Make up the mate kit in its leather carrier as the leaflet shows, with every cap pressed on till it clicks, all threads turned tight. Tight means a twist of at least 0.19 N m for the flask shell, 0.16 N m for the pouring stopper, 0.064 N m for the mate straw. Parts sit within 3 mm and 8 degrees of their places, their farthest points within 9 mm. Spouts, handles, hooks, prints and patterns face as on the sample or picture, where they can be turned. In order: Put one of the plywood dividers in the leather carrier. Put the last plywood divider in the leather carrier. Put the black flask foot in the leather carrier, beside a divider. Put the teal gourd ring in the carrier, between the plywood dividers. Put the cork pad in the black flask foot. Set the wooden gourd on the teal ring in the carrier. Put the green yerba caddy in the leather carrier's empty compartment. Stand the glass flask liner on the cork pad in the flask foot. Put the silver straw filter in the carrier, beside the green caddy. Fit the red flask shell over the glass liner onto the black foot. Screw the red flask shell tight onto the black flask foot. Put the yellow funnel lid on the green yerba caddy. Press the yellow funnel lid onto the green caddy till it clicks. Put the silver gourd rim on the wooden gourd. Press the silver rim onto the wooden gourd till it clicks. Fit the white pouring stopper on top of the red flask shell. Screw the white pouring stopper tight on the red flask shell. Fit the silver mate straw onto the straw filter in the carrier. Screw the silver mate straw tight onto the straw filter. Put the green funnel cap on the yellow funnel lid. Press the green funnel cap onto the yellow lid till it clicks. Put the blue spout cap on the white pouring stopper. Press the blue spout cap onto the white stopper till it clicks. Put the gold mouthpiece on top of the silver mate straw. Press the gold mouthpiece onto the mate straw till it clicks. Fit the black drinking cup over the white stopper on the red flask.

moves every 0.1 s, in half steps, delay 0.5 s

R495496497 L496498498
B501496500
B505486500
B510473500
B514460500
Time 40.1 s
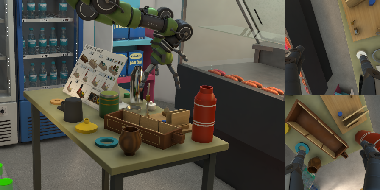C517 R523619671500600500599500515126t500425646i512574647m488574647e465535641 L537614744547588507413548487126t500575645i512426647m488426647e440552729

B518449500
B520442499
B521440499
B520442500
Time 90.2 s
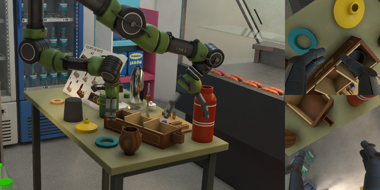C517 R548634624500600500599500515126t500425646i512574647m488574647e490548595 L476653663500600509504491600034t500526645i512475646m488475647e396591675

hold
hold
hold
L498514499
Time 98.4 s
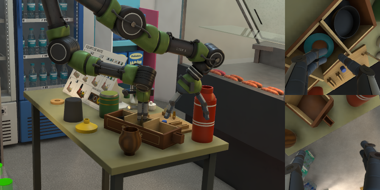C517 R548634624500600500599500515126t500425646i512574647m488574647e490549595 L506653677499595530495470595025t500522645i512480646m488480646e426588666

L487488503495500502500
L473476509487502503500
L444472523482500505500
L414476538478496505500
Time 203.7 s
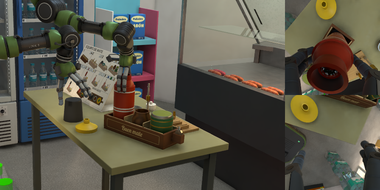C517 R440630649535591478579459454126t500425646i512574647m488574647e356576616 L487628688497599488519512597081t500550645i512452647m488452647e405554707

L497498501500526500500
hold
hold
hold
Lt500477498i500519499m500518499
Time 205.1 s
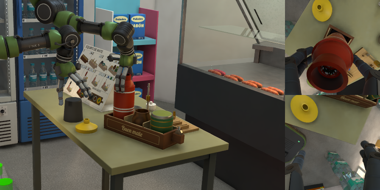C517 R440631649535591478579459454126t500425646i512574647m488574647e356576616 L487628688495599489531512594086t500552645i512449647m488449647e404555708

L497496501
L497482501
L497464501
L497444501
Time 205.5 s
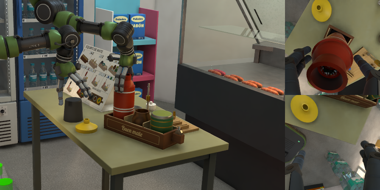C517 R440631649535591478579459454126t500425646i512574647m488574647e356576616 L487628688495599489532512594104t500561645i512441647m488440647e404555708

L497434501
L497428501
L497428501
L497438501
L497454501
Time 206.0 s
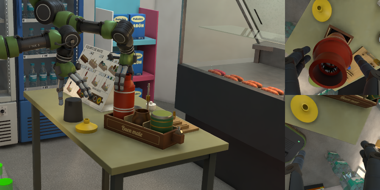C517 R440631649535591478579459454126t500425646i512574647m488574647e356576616 L487625688496599489532512594104t500561645i512440647m488440647e403555708

L497472501
hold
hold
hold
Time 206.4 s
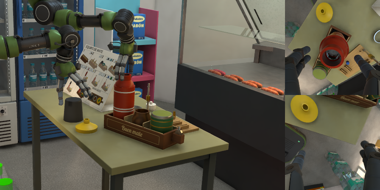C517 R440630649535591478579459454126t500425646i512574647m488574647e356576616 L487614688496599489532512594104t500561645i512440647m488440647e402556708

hold
R499496502t500508500i500492500m500492500 L491490509496496500500
R498494504502502501500t500512500i500488500m500488500 L481484520493488501500
R498496508t500511500i500489500m500489500 L458492544488478501500
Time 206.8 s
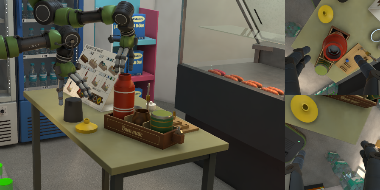C517 R440631649535591478579459454126t500425646i512574647m488574647e356576616 L487608688496599489532512594104t500561645i512440647m488440647e403556708

R500502513504502502500t500510499i500490499m500490499 L439508566486470502500
R501510516504502504500t500511500i500489500m500489500 L421528584483466503500
R501516521504504504500t500511500i500489500m500489500 L416540592483464503500
R503522521504504506500t500512500i500488500m500488500 L415546596483464503500
R504526524504504506500t500511500i500489500m500489500 L416550597483462503500
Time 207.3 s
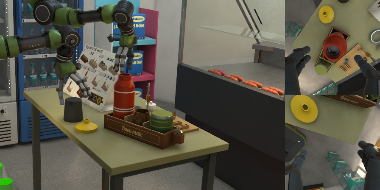C517 R440630649535591479579459454116t500432646i512566647m488566647e356576616 L486607689496599487530514594104t500561645i512440647m488440647e402557709

R507528526507502508500t500511500i500489500m500489500 L418550598484464501500
R506530528507502508500t500511500i500488500m500488500 L420552599485464499500
R507530530508502511500t500512500i500488500m500488500 L424552601486464497500
R506530532508502511500t500512500i500488500m500488500 L427554598486464497500
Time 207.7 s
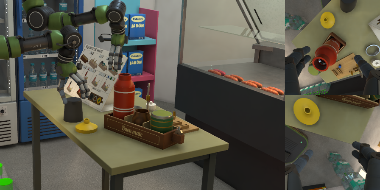C517 R440632651533592480579462452089t500446646i512553647m488553647e358576617 L475610701498597477512523597104t500561645i512440647m488440647e391565718

R510530534508504511500t500503499i500498499m500498499 L436554589487468498500
R510528534507504512500t500510497i500492498m500492498 L448552574490472497500
R511526537509502513500t500502500i500498500m500498500 L464546551492480498500
R511524537509502513500t500509498i500493499m500493499 L479538530495486497500
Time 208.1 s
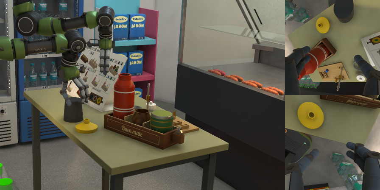C517 R441636656528594482579467449062t500460646i512539647m488539647e362576619 L461619718504595468491533594104t500561645i512440647m488440647e375572727

R513524538511502514500t500501501i500499501m500499501 L490524511498492499500
R511522537509502513500t500505500i500496500m500496500
R511522537509502513500t500511497i500491498m500491498
R509520536510502512500t500498501i500500501m500500501 L498498499
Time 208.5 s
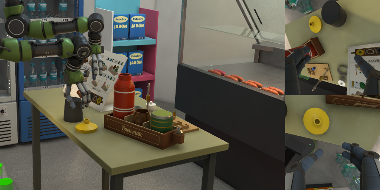C517 R443642662522597486580474446042t500470645i512529646m488529646e368576622 L450628733512591461473540587104t500561645i512440647m488440647e362575731

R508518533508504511500i500503501m500503501
R506518529508504511500
R505518525507502508500
R505518521505502507500
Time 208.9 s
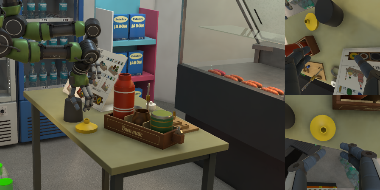C517 R445646668513599491581484444032t500476645i512525646m488525646e375575625 L448633737515590460468543585104t500561645i512440647m488440647e359575731

R503518517504502506500
R503516513504502504500
R502514510
R500512504504500502500
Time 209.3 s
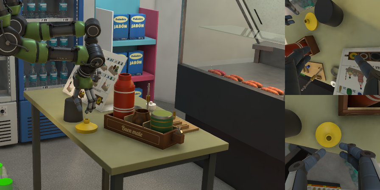C517 R446650675506600495581492442032t500475645i512524647m488524647e382574629 L448633737515591460468542585104t500561645i512440647m488440647e359576731

R500510504503500504500
hold
R500504500
hold
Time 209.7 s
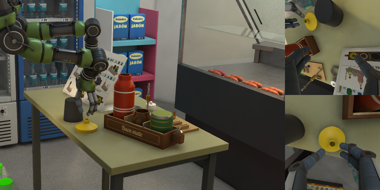C517 R447653678502600498581497441034t500474646i512525647m488525647e386573631 L448633737515591460468542585104t500561645i512440647m488440647e359576731

hold
hold
hold
hold
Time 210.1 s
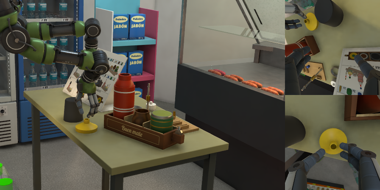C517 R448655679500600500581500441034t500474646i512525647m488525647e388572632 L448633737515591460468542585104t500561645i512440647m488440647e359576731

hold
L501500498
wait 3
R498514499
R498530499501502498500
R498540499
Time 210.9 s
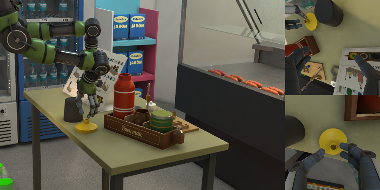C517 R448656679500600500581500441034t500474646i512525647m488525647e389572632 L448633737515591460468542585104t500561645i512440647m488440647e359575731

R498536499
R499524497
hold
hold
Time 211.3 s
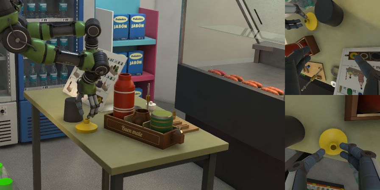C517 R448657679500600500581500441034t500474646i512525647m488525647e389572632 L448633737515591460468542585104t500561645i512440647m488440647e360575731

hold
R497500501t500504500i500496500m500496500 L486488497
Rt500512500i500488500m500488500 L471480495
R499500502t500504499i500497499m500497499 L443480490
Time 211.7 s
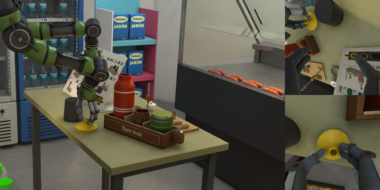C517 R448663679500600500580500440034t500474646i512525647m488525647e391571633 L448633737515591460468542585104t500561645i512440647m488440647e360575731

Rt500510497i500492498m500492498 L415490487
Rt500515494i500489496m500489496 L393496483
Rt500516494i500488496m500488496 L380498481
Ri500488496m500488496 L376496481
Rt500513495i500490497 L376490481
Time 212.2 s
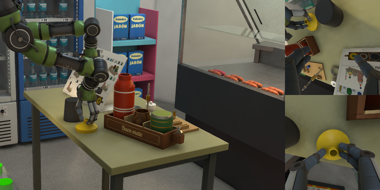C517 R448663679501600500580500440025t500479646i512521647m488521647e391571633 L447632737515591461468542585104t500561645i512440647m488440647e358576731

L378482480
L378474480
Rt500514494 L380468481
R498498499 L384464483
